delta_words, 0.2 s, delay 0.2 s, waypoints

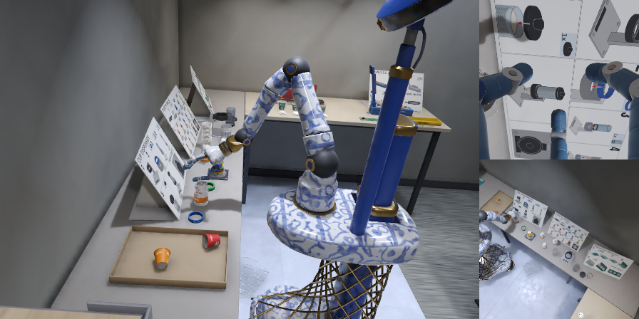R -148 715 1242, -81 55 -18, -57 -71 40, 60, tips 0 -38 147, 33 19 146, -33 19 146. Base. Camera 877, 3 46 88, 100 -7 0

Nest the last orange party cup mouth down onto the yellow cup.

R left 27 down 20 near 163 tipaway 20 ccw 21 tipright 19 close 1t500501500i500500500m500500500 B500500500
